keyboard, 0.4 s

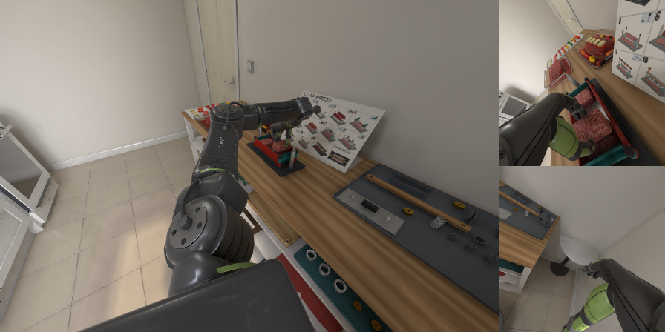R 339 132 -272, 0 100 0, 94 0 33, 96, tips 15 -12 123, 21 106 124, 4 106 125, -13 107 122, -28 104 102. L 151 389 698, 0 100 3, 49 3 -87, 44, tips 15 -15 125, 24 -74 126, 7 -74 125, -10 -42 58, -22 -41 52. Base. Head 71 37. Camera 498, 0 61 80, 100 0 0

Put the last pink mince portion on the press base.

R> w1 L> a1 f5 x15
